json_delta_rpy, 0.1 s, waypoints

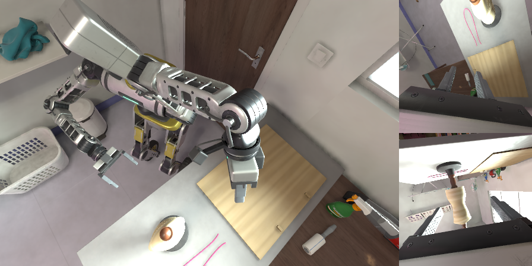R 349 88 979, 11 97 -21, -99 12 0, 110. L 296 486 1379, 30 32 -90, -82 -39 -42, 44. Base. Camera 433 417 1827, -44 -14 -89, -45 89 8

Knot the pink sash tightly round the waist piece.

{"right": {"position": {"x": 0.0, "y": 0.0, "z": 0.1}, "rotation": {"roll": 0.0, "pitch": 0.0, "yaw": -0.5}}, "left": {"position": {"x": -0.1, "y": -0.3, "z": 0.2}, "rotation": {"roll": 0.1, "pitch": 0.3, "yaw": -0.4}}, "base": {"forward": -0.9, "left": 0.0, "turn_left": 4.9}}
